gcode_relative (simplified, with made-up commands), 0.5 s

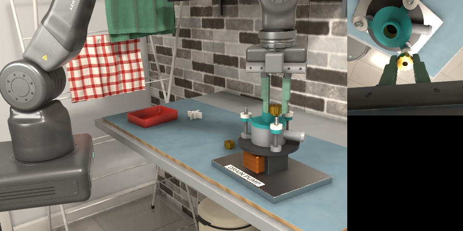R 565 -240 185, 0 0 -100, 87 -50 0, 25. Camera 257 -953 408, 13 95 -29, 99 -16 -6

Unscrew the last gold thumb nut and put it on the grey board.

G91 G1 X-27.1 Y91.2 Z9.8 A-0.1 B-0.1 C-17.5 S0.0
